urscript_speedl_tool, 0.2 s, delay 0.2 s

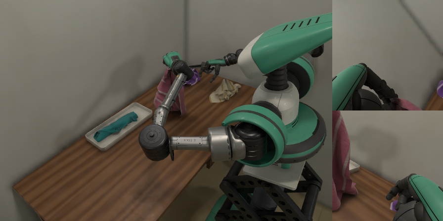R 195 770 1254, -44 87 -21, -85 -33 41, 32, tips 15 14 125, 15 79 125, 6 44 74, -10 40 66, -22 39 60. L 10 604 1091, -18 79 59, 22 62 -76, 0, tips 13 -35 125, 25 -47 125, 7 -47 125, -10 -43 56, -22 -42 51. Base. Camera 1708, -2 62 78, 100 4 0

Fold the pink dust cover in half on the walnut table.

speedl(in_tool([0.000, 0.000, 0.000, 0.00, 0.00, 0.00]), a=5) # right
rq_move(169) # right
set_thumb([0.000, 0.000, 0.000]) # right
set_index([0.000, 0.000, 0.000]) # right
set_middle([0.000, 0.000, 0.000]) # right
set_ring([0.000, 0.000, 0.000]) # right
set_little([0.000, 0.000, 0.000]) # right
speedl(in_tool([-0.026, -0.023, -0.131, 0.21, 0.03, 0.06]), a=5) # left
rq_move(255) # left
set_thumb([0.000, 0.000, 0.000]) # left
set_index([0.000, 0.000, 0.000]) # left
set_middle([0.000, 0.000, 0.000]) # left
set_ring([0.000, 0.000, 0.000]) # left
set_little([0.000, 0.000, 0.000]) # left
set_base([0.000, 0.000, 0.00])
